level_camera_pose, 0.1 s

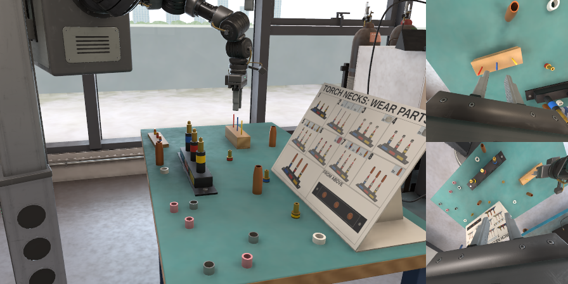R 97 -56 1005, 1 100 0, 20 0 98, 34. L 91 275 1268, 0 100 0, -28 0 -96, 34. Base. Camera 414, 0 31 95, 100 -1 0
R524486501501600500520500598034 L523569567500600500472500404034 B500500500

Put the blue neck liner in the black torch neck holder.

L523573567500600500468500405034
